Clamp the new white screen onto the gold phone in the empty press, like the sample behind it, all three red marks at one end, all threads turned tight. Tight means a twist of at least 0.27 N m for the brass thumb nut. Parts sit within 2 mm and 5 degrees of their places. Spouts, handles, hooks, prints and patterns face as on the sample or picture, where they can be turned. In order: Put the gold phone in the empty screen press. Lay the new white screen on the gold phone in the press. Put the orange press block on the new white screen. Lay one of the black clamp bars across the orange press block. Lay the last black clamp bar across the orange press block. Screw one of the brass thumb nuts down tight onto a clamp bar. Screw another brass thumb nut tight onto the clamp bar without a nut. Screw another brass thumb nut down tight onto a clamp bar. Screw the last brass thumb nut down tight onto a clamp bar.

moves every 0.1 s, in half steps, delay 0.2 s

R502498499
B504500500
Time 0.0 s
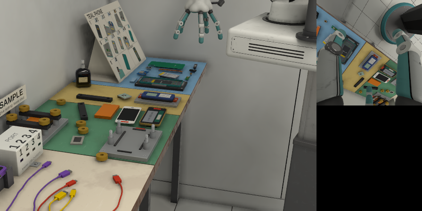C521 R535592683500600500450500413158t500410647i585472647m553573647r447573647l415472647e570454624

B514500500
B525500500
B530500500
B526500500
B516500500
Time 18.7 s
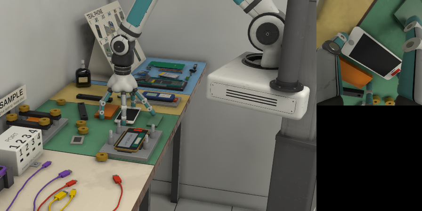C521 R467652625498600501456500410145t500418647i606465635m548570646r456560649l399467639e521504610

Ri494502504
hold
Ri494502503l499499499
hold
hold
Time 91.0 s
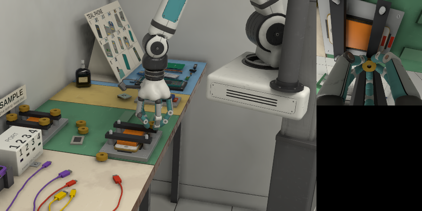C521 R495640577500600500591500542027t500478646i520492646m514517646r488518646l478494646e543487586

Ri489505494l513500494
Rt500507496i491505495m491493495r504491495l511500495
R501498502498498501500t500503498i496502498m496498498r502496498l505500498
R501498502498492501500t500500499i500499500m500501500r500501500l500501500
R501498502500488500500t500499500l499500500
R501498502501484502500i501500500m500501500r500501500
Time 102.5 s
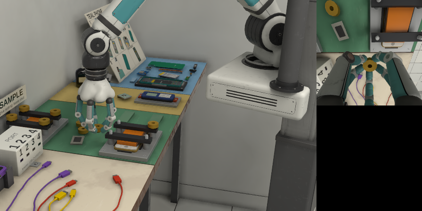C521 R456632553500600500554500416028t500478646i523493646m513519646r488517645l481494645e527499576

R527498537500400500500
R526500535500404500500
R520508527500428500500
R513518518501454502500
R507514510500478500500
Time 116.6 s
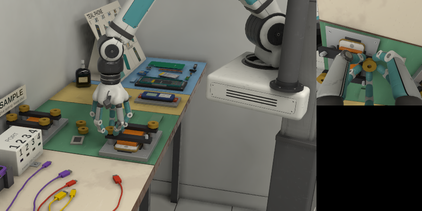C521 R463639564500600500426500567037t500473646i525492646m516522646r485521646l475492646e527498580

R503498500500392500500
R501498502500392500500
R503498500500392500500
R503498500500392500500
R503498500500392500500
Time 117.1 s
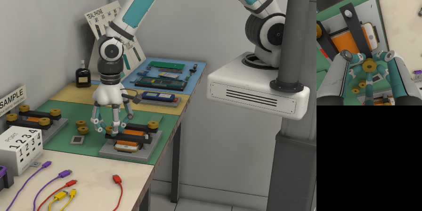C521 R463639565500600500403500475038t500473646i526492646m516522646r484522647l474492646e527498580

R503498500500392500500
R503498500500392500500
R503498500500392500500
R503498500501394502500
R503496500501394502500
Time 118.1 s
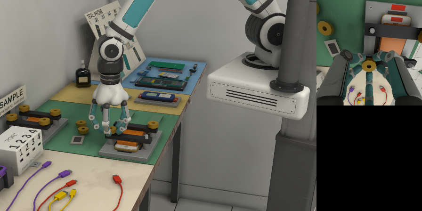C521 R463639565500600500563500422038t500473646i526492646m516522646r484522647l474492646e527498580

R504498502500392500500
R503498500500406500500
R503498500500446500500
hold
R503498500498498501500
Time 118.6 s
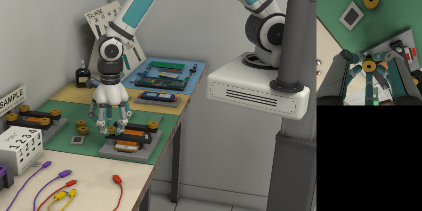C521 R463639564500600500600500502038t500473646i526492646m516522646r484522647l474492646e527498580

hold
hold
R501498502500502500500t500502500i498500500m498498500r501498500l502500500
R501498502500504500500t500504500i496501500m497496500r503496500l504501500
R504498502500508500500t500504500
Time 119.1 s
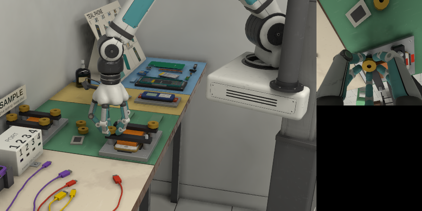C521 R463639564500600500600500505038t500473646i526492646m516522646r484522647l474492646e527498580

R504498502500516500500t500504500i496502500m497496500r503496500l504502500
R503498500500548500500t500504500i500501500m497496500r501500500l504502500
R503498500500584500500t500502499i497501498m498498498r502497498l503501498
R503498500500602500500t500507496i489504494m493491494r507489494l511502494
R503498500500604500500t500512493i481506490m488485489r511483489l519504489
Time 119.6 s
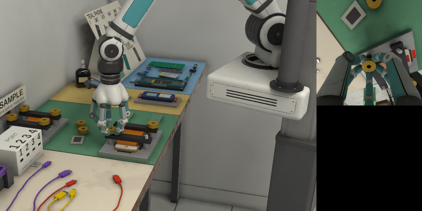C521 R463639565500600500598500478030t500477647i523492647m513518647r487519647l477493647e527498580

R503498500500604500500t500514492i480506489m487484488r512482488l521505488
R501496502500604500500l520505489
R501496502500606500500t500513493m488485489
R501496502500606500500l520504489
R501496502500604500500
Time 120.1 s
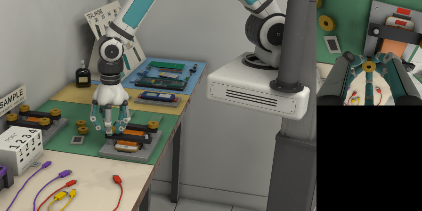C521 R463640564500600500538500408026t500478646i521494645m513516646r487517646l478494646e527498580

R502496503500604500500
R502496503500606500500
R502496503500606500500
R502496503500604500500
R504496502500604500500
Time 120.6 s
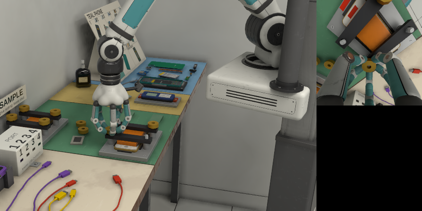C521 R463640564500600500445500416026t500478646i521494645m513516646r487517646l478494646e527498580

R504496502500606500500i481504490m487486489l520503489
R504496502500606500500
R504496502500604500500
R504496502500604500500
R504496502500606500500
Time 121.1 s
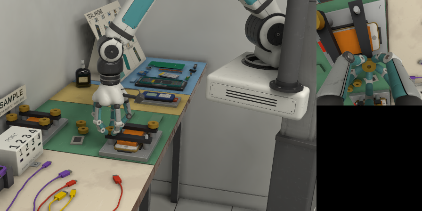C521 R463640564500600500400500498026t500478646i521494646m513516646r487517646l479494646e527498580

R504496502500606500500
R504496502500606500500
R504496502500604500500
R504496502500604500500
R506496501500606500500
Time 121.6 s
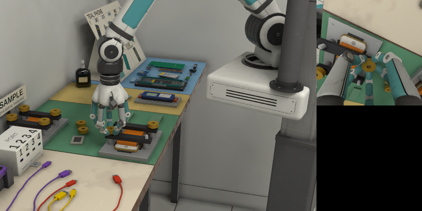C521 R463640565500600500442500581026t500478646i521493646m513516646r487517646l479494646e527498580

R506496501500606500500
R506496501500604500500i481504490m486487489r512484489l520502489
R503496500500604500500
R503496500500574500500
R503496500500532500500
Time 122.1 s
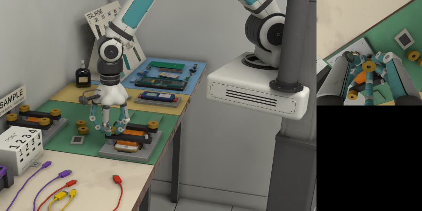C521 R463640565500600500534500594026t500478646i521493646m512516645r487517646l479493646e526498580

Rt500511495i485502493m489490493r510487492l517501492
Rt500509496i487501494m490492494r508489494l515501494
hold
Rl515501493
R504496499501510502500t500510495r509489493
R504496499501538502500
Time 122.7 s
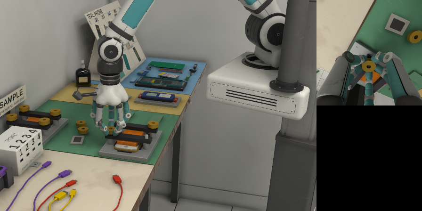C521 R463640565500600500555500584027t500478646i521493646m512516646r487517646l478493646e526498580

R503498500498564501500i486502493l516501492
R503498500498574501500t500512494i483503492m488489492r510487491l518501491
R503496500500566500500r510486491
R502496499500538500500t500510495i486502493m490492493r508489493l515501492
R502496499500514500500m489492493l516501492
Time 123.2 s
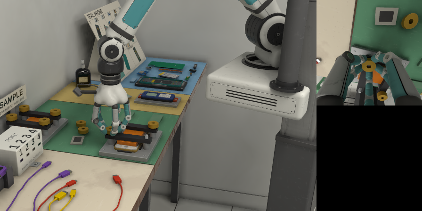C521 R463640565500600500586500551027t500478646i521492646m513516646r488517646l479493646e527498580

Rt500512494i484503492m487490492r509487492l518501491
Rt500513493i482504490m486488490r510485490l520501489
Rt500509496i487503494m490492494r506489494l513501494
R501496502500498500500t500502499i497501499m498498499r502498499l503500499
R501496502500494500500t500499500i501500500m500501500r500501500l499500500
R503498500500492500500t500499500m501501500r500501500
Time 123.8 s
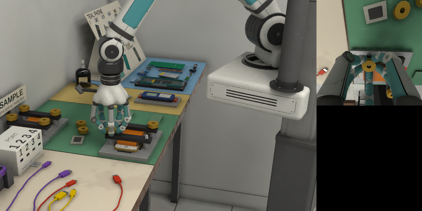C521 R463640565500600500591500542027t500478646i521492646m513516646r488517646l478493646e527498580

R503498500500480500500t500499500i501499500l500499500
R503498500500444500500t500499500m500501500r500500499l499499500
R503498500500410500500t500497500i502498500m501502500r499502500l498499500
R503498500500394500500m501502499r499502499
R503498500500392500500
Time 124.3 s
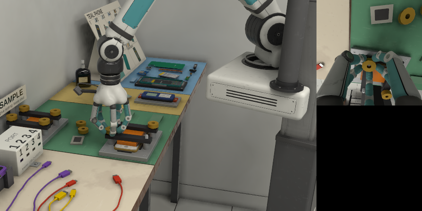C521 R463640564500600500574500567032t500475646i523492647m514518646r486519646l477493646e527498580

R501498502500392500500t500501500m501500499
R501496502500392500500t500501500i500501500m501501500r499501500
R504496502500392500500t500499500i501501500m501502501r499501501
R504498502500392500500t500499500r499501501l499500500
R503498500500392500500
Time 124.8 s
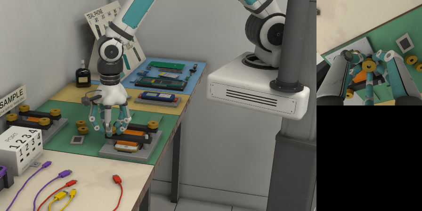C521 R463640565500600500484500599036t500474646i525491646m516520645r485521646l475492646e527498580

R503498500500392500500r499500500
R503498500500394500500
R503498500500394500500m500501500
R501498502500392500500
R501498502500392500500
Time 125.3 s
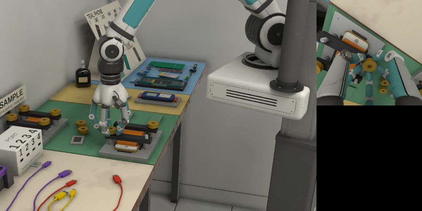C521 R463640565500600500409500541038t500473646i526491647m516521646r484522646l474492646e527498580

R503498500500392500500
R503498500500392500500
R503496500500392500500
R503496500500392500500
R503498500500392500500
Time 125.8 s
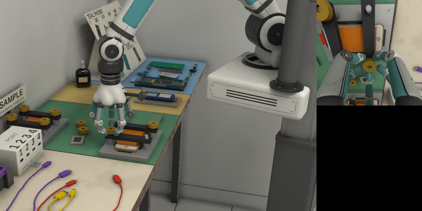C521 R463640565500600500416500445038t500473646i526491647m516522646r484522646l474492646e527498580

R503498500500394500500
R503498500500394500500
R503498500501392502500
R503498500501392502500
R503496500500392500500
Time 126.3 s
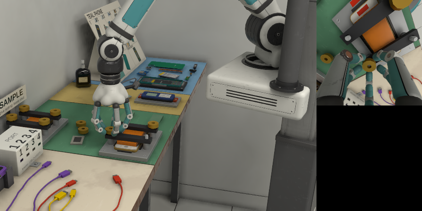C521 R463639565500600500500500400038t500473646i526491647m516522646r484522646l474492646e527498580

R501496502500392500500
R501498502500392500500
R503498500500392500500
R503498500500392500500
R503498500500396500500
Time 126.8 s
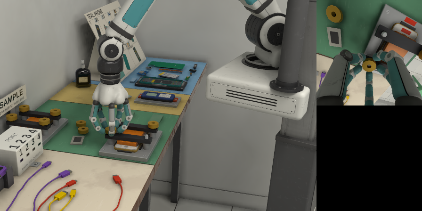C521 R463639565500600500584500446038t500473646i526491647m516522646r484522646l474492646e527498580

R503498500500428500500
hold
hold
R503498500498500501500
hold
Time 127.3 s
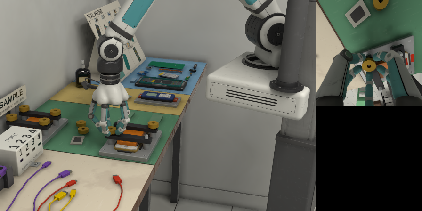C521 R463639565500600500600500504038t500473646i526491647m516522646r484522646l474492646e527498580

hold
R503498500500502500500t500501500i499500500r501500500l501500500
R503498500500504500500t500504500i496501500m498497500r503497500l504501500
R503498500500506500500t500505500m496494500r503496500
R501498502501514502500t500505500i495502500m497496500l505501500
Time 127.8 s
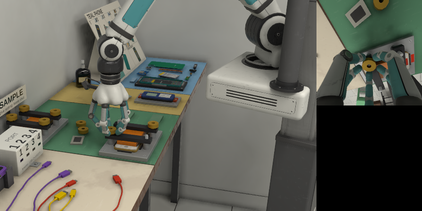C521 R463639564500600500600500504038t500473646i526492647m516522646r484522646l474492646e527498580

R503498500500548500500t500499500i495502500m497496500r503496500l505501500
R503498500500582500500i495502500m500500499r500499500l502500500
R504498502500598500500t500504498i495503498m497496498r502495498l504501498
R503498500500600500500t500511496i488506493m492490494r507489493l513503493
R501498502500602500500t500516493i481507488m487484490r512483489l522504488
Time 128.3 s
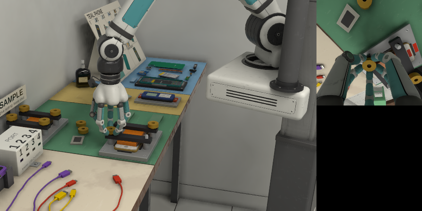C521 R463639565500600500592500462032t500475647i521491648m514518647r487519647l477494648e527498580

R501498502500602500500r510484490l521504489
R503498500500602500500t500515492i481507488m484484488r510482489l521504488
R504498502500602500500i481508488m483485487r508481489l520502489
R503496500500602500500i484512489m481487488r506480489l522499489
R501496502500604500500i486516490m481490489r503478489l523494489
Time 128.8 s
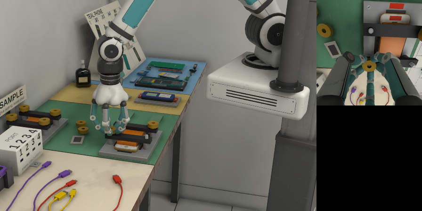C521 R463640564500600500525500403027t500478646i517489646m516514646r492520646l478500646e527498580

R501496502500604500500i488518490m480491489r501477489l523491489
R501496502500604500500i488520490m479492489r498476490l523489490
R501496502500604500500i489521490m478492489r496475489l523488489
R501496502500598500500i491524490m477493489r494473489l523487489
R501496502500564500500l524485489
